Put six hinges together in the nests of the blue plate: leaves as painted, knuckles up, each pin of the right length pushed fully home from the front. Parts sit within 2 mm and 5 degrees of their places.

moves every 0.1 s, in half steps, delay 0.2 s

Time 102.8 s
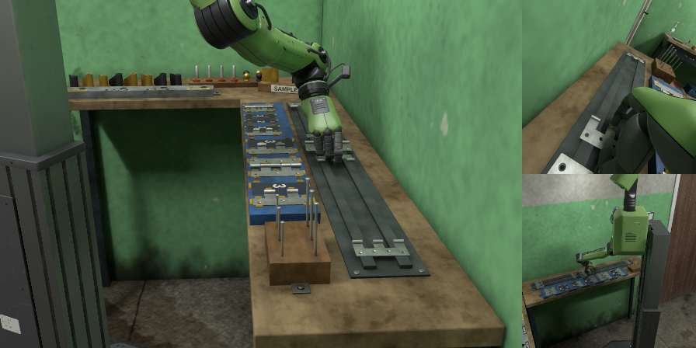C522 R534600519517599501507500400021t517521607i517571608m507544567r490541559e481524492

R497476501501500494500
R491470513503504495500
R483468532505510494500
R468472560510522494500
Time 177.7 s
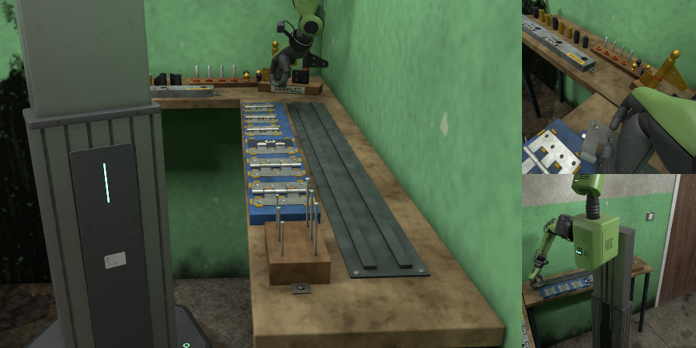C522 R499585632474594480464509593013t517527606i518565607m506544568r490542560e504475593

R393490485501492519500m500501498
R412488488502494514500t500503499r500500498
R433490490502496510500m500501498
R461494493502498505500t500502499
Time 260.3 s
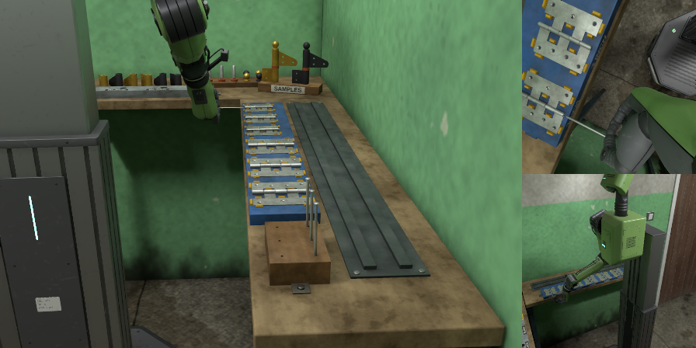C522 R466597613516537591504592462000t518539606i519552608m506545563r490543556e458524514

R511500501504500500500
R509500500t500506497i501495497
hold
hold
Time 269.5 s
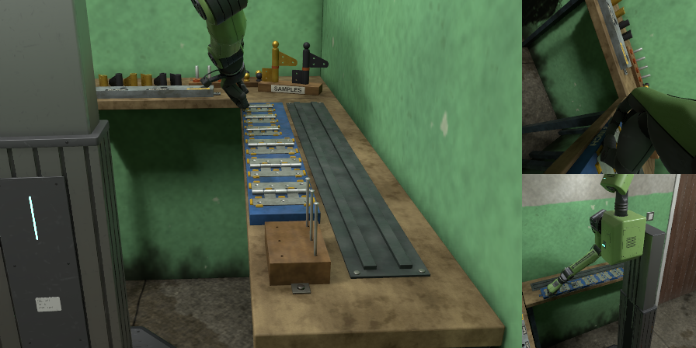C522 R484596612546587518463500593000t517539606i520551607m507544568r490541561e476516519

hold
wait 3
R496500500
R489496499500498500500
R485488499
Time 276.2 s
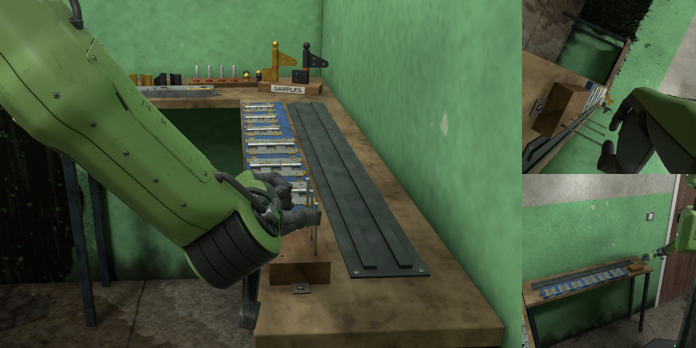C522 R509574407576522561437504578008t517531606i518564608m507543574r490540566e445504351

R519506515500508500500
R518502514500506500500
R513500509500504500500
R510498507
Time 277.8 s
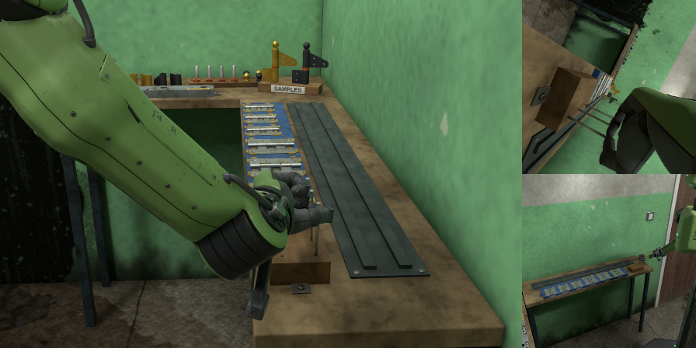C522 R515576412581522555443504582000t517537607i519552608m507543574r490540566e446506354

Rt501504497i501495496m500500499r500500499
Rt501508495i502491494m500500497r500500497
Rt502512493i503488492
Rm500500497r500500497
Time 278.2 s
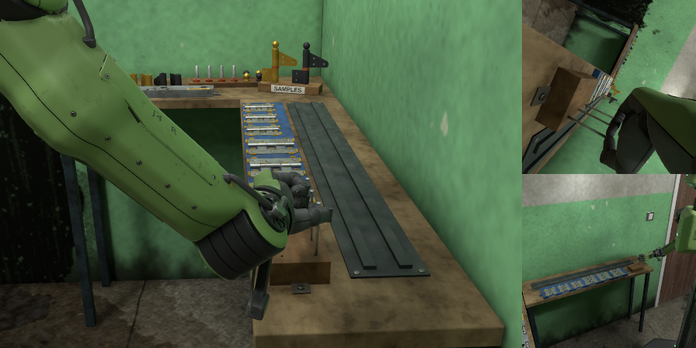C522 R515576412581522555443504582000t517538606i519552608m507543573r490540565e446506354

R500494500500498500500m500500497r500500497
R500486500500494500500m500500497
R500476500500490500500m500500497r500500497
R500470500500488500500
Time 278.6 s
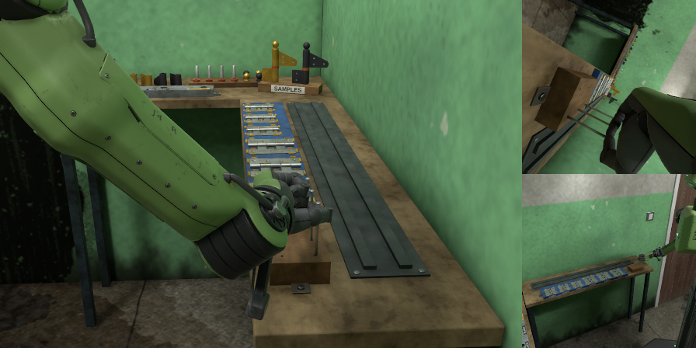C522 R515575412580522556442504582000t517538606i519551608m507544569r490541561e447505353

R500464500500486500500m500500497r500501497
R497464501501484503500
R495466506499486515500m500500497r500501498
R488474514496492534500
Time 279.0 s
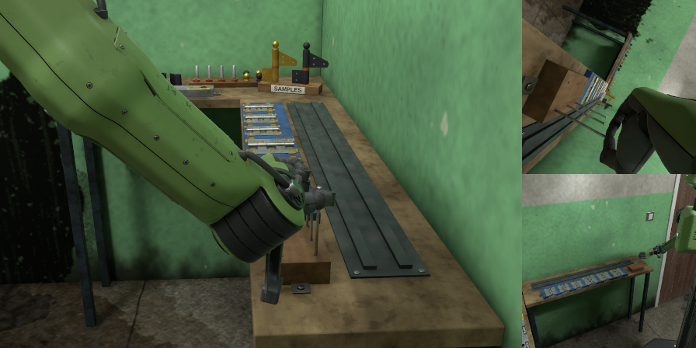C522 R515568412574522563435504576000t518538606i519551608m507544566r490541558e450499350

R480490530494504555500m500501498r500501499
R472502544494518571500
R475512552494530576500
R478518554498540573500
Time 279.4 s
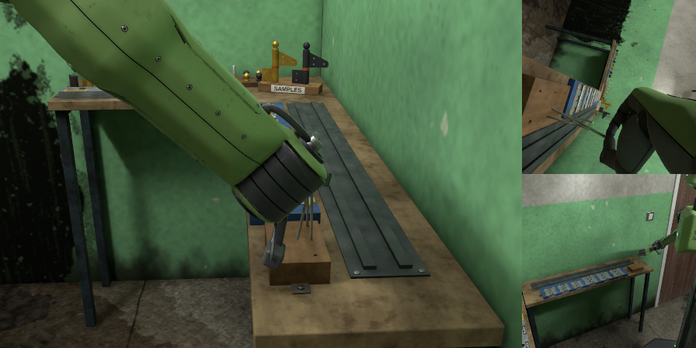C522 R511565417563546563436485575000t518538606i519551608m507544563r490542557e455491347

R483520554502548569500
R487518552504552565500
R489516551507556565500
R490516549511558562500
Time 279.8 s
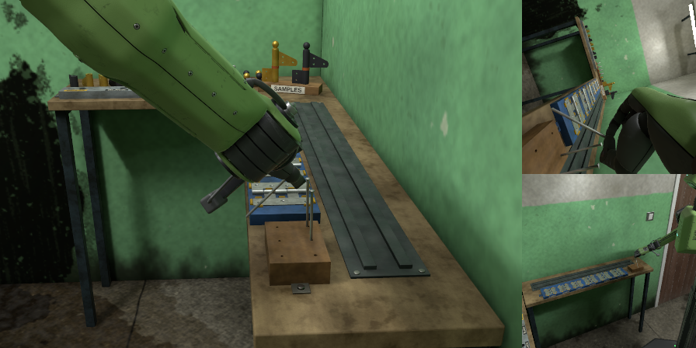C522 R506570428546576545479460589000t518538606i519551608m507545563r490543556e453494348

R491518547512560558500
R490518545515560558500
R488516541516560556500
R485516537517562554500
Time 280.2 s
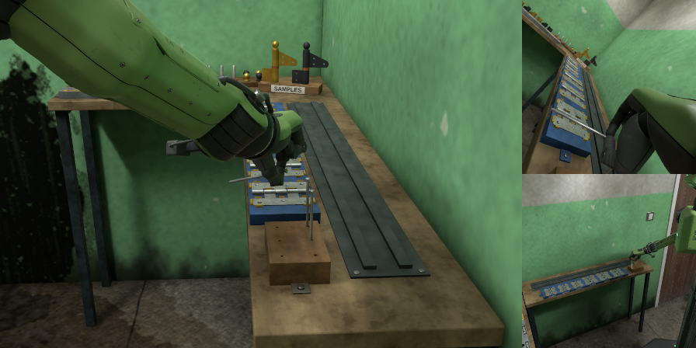C522 R503574438525590536538456582000t517538606i519551608m507545563r490543556e447503352

R481518535517562554500
R478518534520564553500
R474518529520564553500
R469520524519564550500
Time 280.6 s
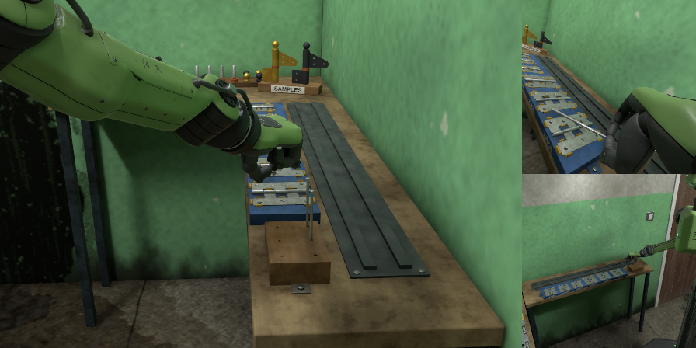C522 R499578446506591542584473547000t517538606i519551608m507545563r490543556e440513358

R466520523519564550500
R461520523517566550500
R456522520517566550500
R451522520516566547500
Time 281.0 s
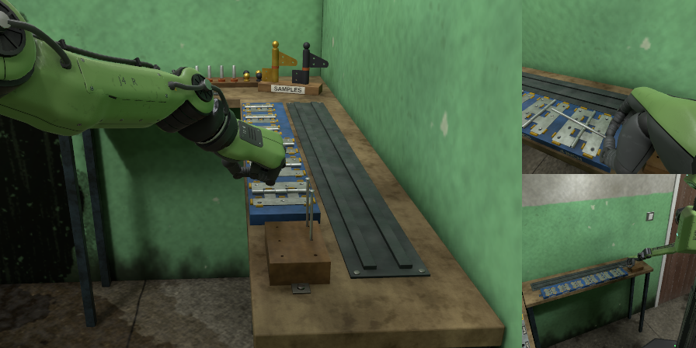C522 R492582452495583555600507498000t517538606i519551608m507545563r490543556e432521366

R447520520516568547500
R443520522514570546500
R440518525513570545500
R435514529511570544500
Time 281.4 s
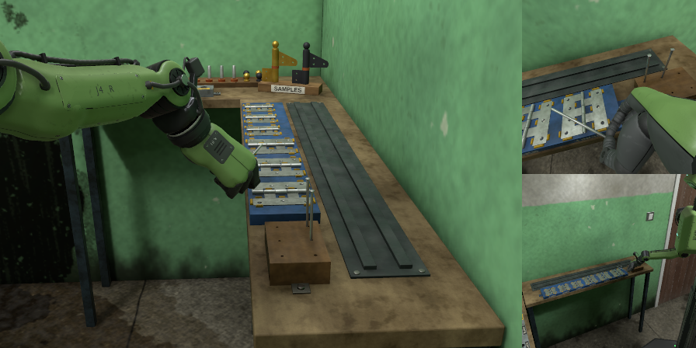C522 R481586457499574567578543454000t518538606i519551608m507545563r490543556e422527376

R436510532508564540500
R440506532507558535500
R451502529503546529500
R461502523501532521500
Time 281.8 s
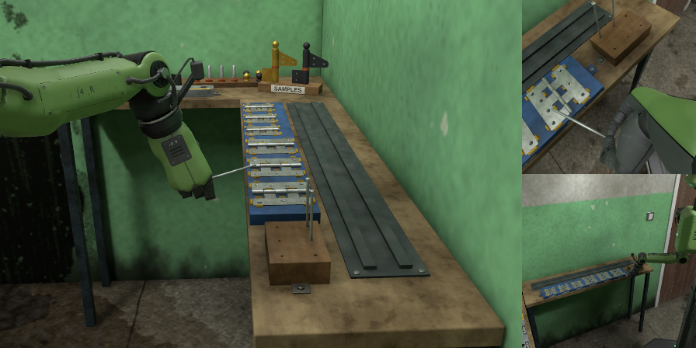C522 R468589464512570570530565430000t518538606i519551608m507545563r490543556e413532388

R479500514501516512500
hold
hold
hold
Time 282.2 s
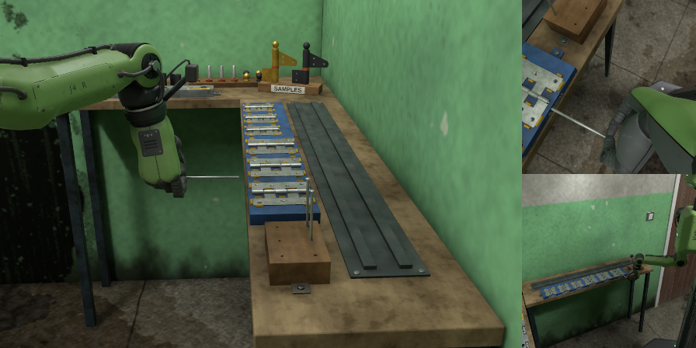C522 R462589467517571568507568427000t518538606i519551608m507545563r490543556e411533393

R506512501501500498500
R513522500
R516524499499500497500
R516522499
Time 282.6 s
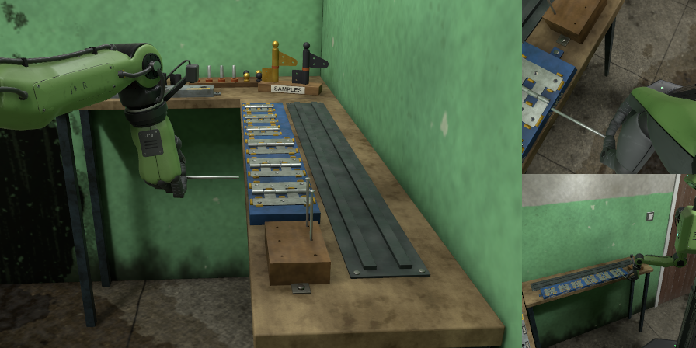C522 R463591468518571568507569427000t518538606i519551608m507545563r490543556e411533393

R513518498
R510512498
R506508501500500500500
R504506500
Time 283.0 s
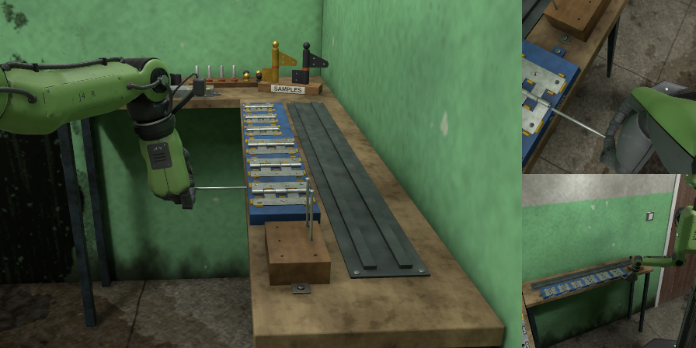C522 R466595467519571568508568427000t518538606i519551608m507545563r490543556e413533394

R503502499500500500500
hold
R500500500
hold
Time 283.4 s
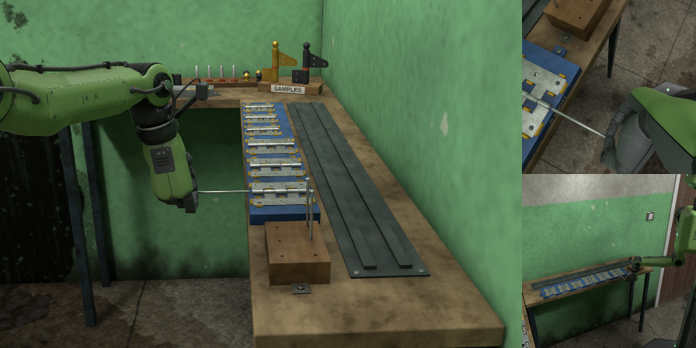C522 R467596467519571568508568427000t518538606i519551608m507545563r490543556e414533395

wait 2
R502502501
R504502500497500501500
R507500499
R511500501498500499500
R512500502498500499500
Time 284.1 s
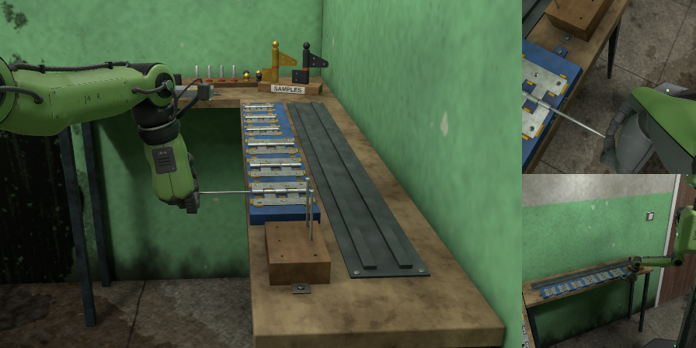C522 R467597467519572567508567426000t518538606i519551608m507545563r490543556e415533395

R509498500497500501500
hold
hold
R500500500500500500500
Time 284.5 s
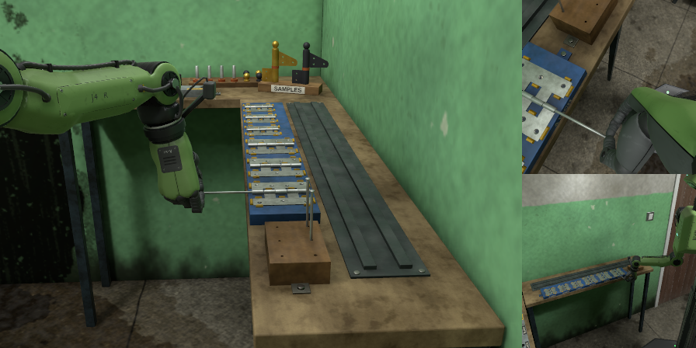C522 R469597468519573566508566425000t518538606i519551608m507545563r490543556e416533396

hold
R509500500498500499500t501511494i503488491r499501499
R518500500496500500500
R528500503493500501500
R537498503491500500500
R541498503489500499500
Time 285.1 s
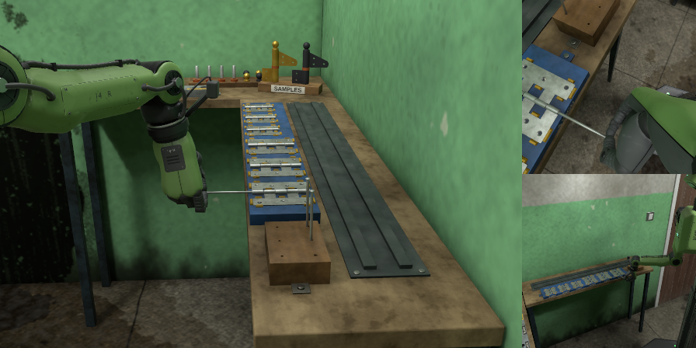C522 R472597467519574564508564423000t517538606i519551608m507545563r489543556e419532399

R541500503489500499500
R538498502492500498500
R531498501494500499500
R522500500496500500500
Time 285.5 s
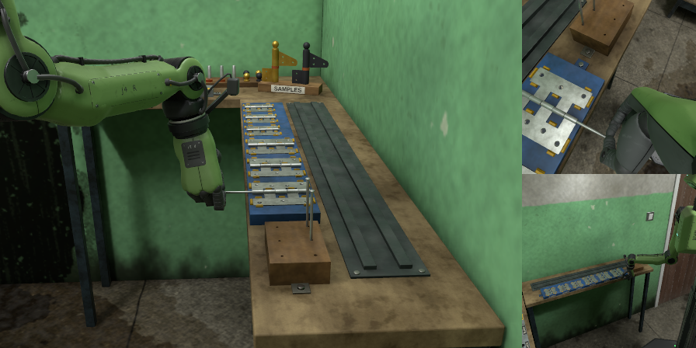C522 R480597468519579559508558419000t517538606i519551608m507545563r489543556e426531404

R513500500
R506498501498500499500
R503498499
hold
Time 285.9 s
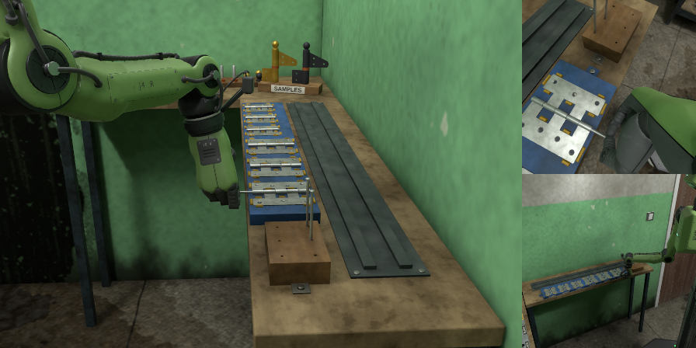C522 R485597468519580556508556417000t517538606i519551608m507545563r489543556e429531406

hold
R500500500500500500500t501508496i502491494
Rt500503499i501497498
Rt500499500i500501500
Rt500498500i500502500
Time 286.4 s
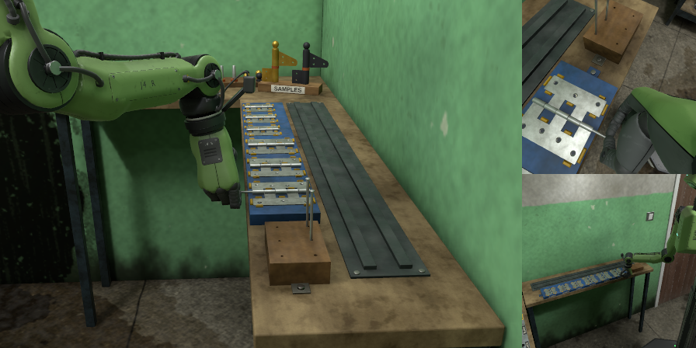C522 R485597468519581556508556417000t517538606i519551608m507545563r489543556e429531406

Rt500496500i499504500
Rt500495500i499505500
Rt500494500i499509500m500499505r500498504
Rt500497500m500500506r501497506
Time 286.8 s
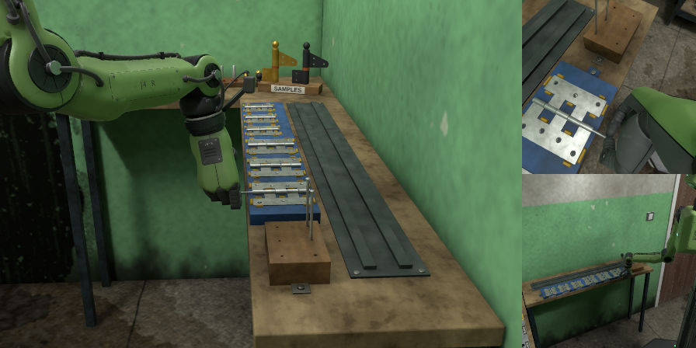C522 R485597468519580556508556417000t517535606i519554608m507545563r489543556e429531406

Rt500499500m499500506r501498507
Rm499500506r500499506
Rm499499505r500500505
R499494497
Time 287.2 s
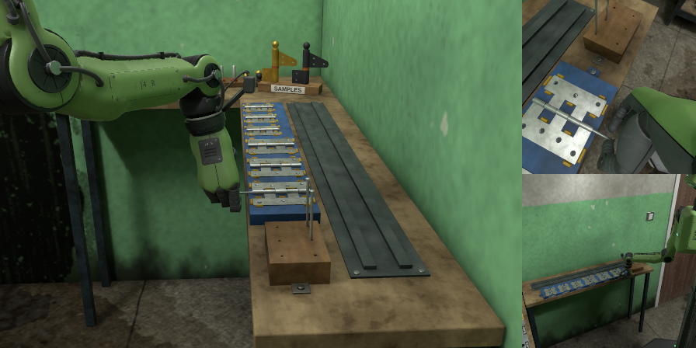C522 R485597468519580556508556417007t517531606i518562608m506544569r490541562e429531406

R499488493498500499500m500500502
R499482488496500500500
R499478484494498499500t500504500i500495499
R500478482494484499500t500505500
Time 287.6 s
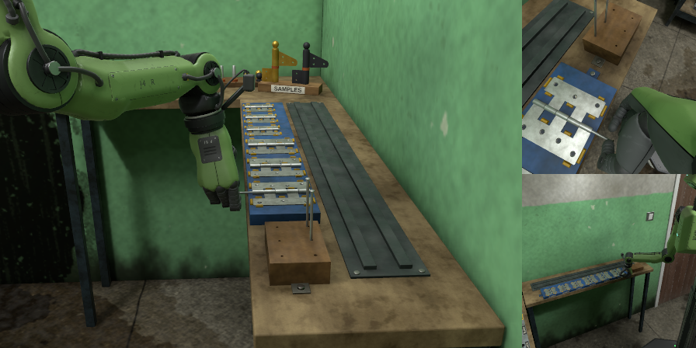C522 R485595467520581555508555417006t517532606i518562608m506543574r490541566e429531404

R498482483493466496500i500495500
R498488486492442494500i500495500
R501494489489424490500i500495500
R504496493489418487500t500501500i501495500
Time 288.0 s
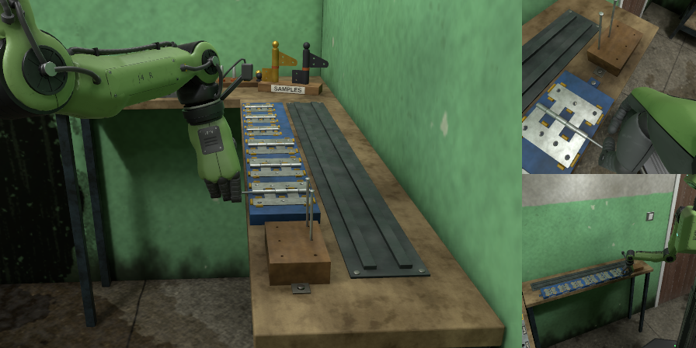C522 R484591463511584554525550417000t517536606i518558608m506543574r490541566e429530398

R505494496488416485500t500502500i501495500
R504494497486416484500t500503500
R502492501485416481500t500504500
R500492500484418478500t500504500
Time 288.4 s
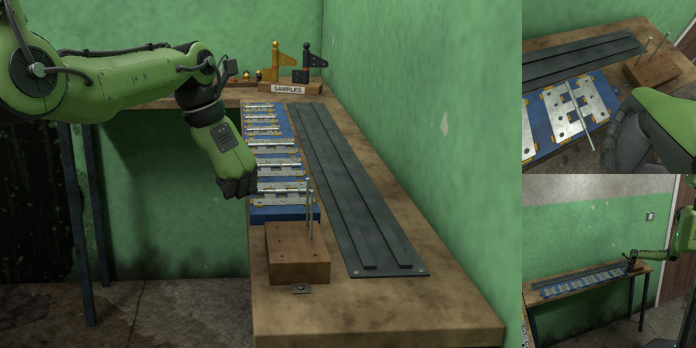C522 R484590462488588545574538445000t517538606i519552608m506543574r490541566e429530392

R497492501485418476500t500502500i500499499
R496494503484420474500t500502499i500497498m500500499r500500499
R495494506484420471500m500500497r500500497
R492494507484422469500t501502498
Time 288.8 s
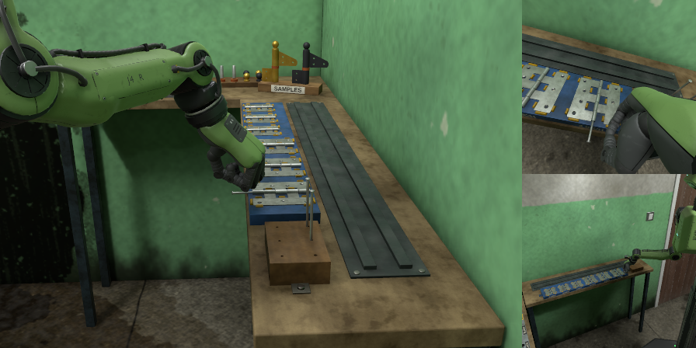C522 R484588461481595524598520497000t517540607i519552609m506543574r490541566e429529386

R491494509484424467500m500500497r500500497
R490494511484424462500m500500497r500500497
R486496513483424459500
R486498513479428458500
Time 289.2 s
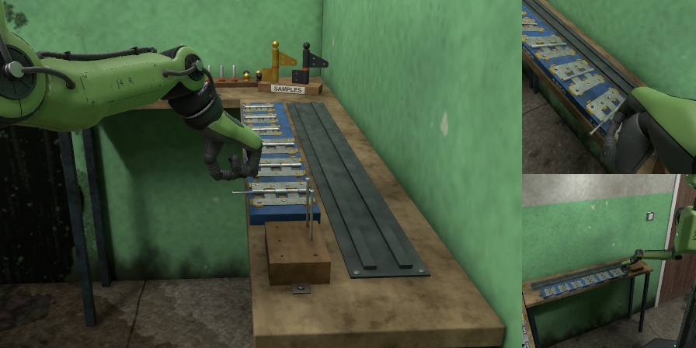C522 R483587462497600504586500552000t518540606i519551608m506544571r490541563e426529383

R486500513477430458500m500500499
R490500515474438459500t500502499
R493500514474446464500
R494500511478458473500
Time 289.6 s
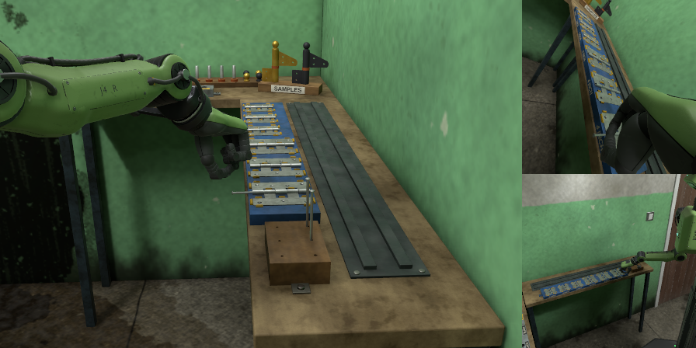C522 R482586464529595495545491589000t518540606i519551608m506544568r490541561e422530382

R499500506483472480500
R501500503489486490500
R499500502t500501499
R499500502500500500500i500498499
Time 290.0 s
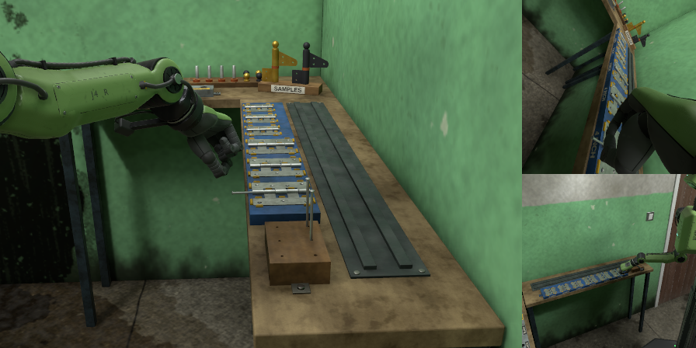C522 R482586466549587491517500599000t517540606i519551608m506544568r490541561e420530384

hold
R498502499500500500500i501499499
R496508500500498500500
R494518499
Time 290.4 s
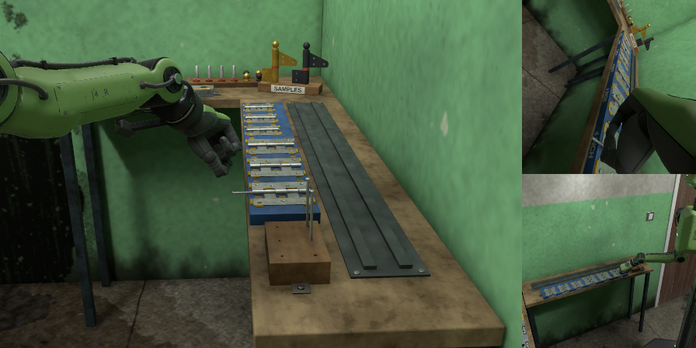C522 R482586466549587492517500599000t517539606i519551608m506544568r490541561e420530384

R491528500500498500500
R491534500500496500500
R496530500
R500522500
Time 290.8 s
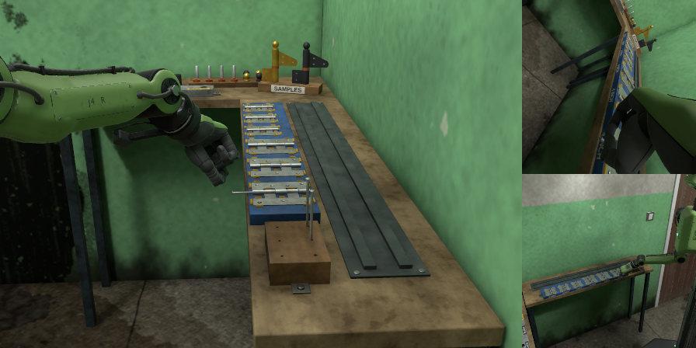C522 R480592466549587492515500599000t517539606i520551608m506544568r490541561e418531385

R504516500i500498499
R509514500
R512508502500502500500
R517502502500504500500
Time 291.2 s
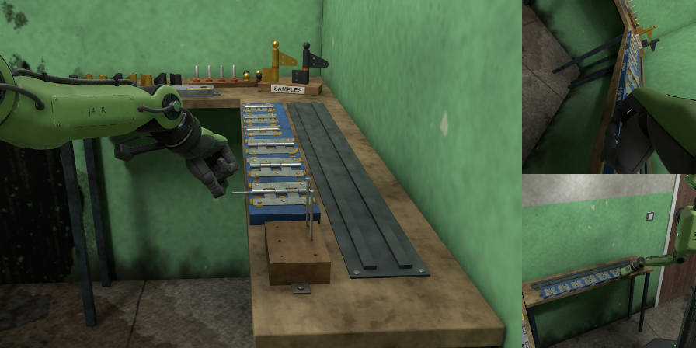C522 R481596466550587493515500599000t517539606i520551608m506544568r490541561e419531387

R524498501500504500500t501502499
R529498501500506500500
R529498501500506500500
R526498502500504500500t500502499
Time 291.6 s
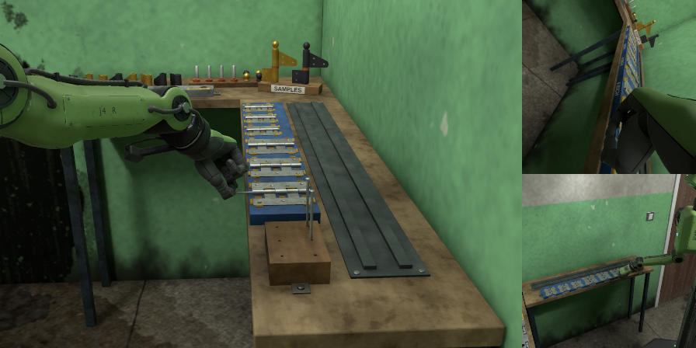C522 R486596466549587491518500598000t518539606i520551608m506544568r490541561e422531389

R520500501500504500500
R515500501
R511498501500502500500
R507498499
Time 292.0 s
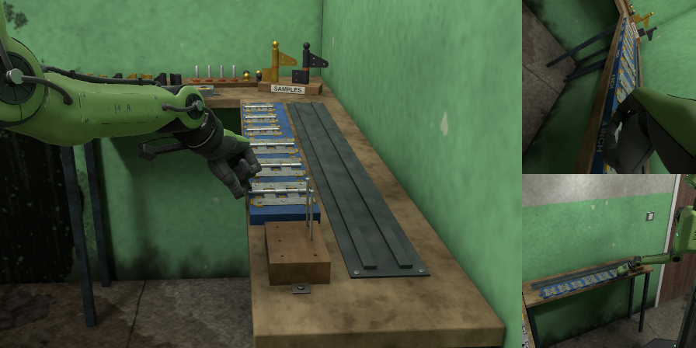C522 R491596467549587490521500598000t517539606i520551608m506544568r490541561e425530390

hold
hold
hold
R496500500
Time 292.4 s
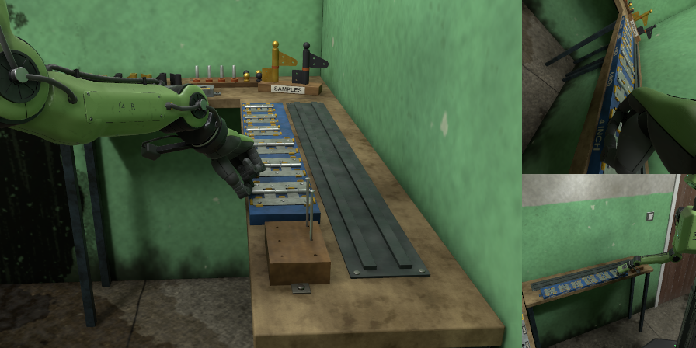C522 R492596467549587489522500598000t517539606i520551608m506544568r490541561e426530390

R491498500500498500500
R485488499
R484478496501496498500
R491474482503492490500t500499500i499502500m500500501r500500501
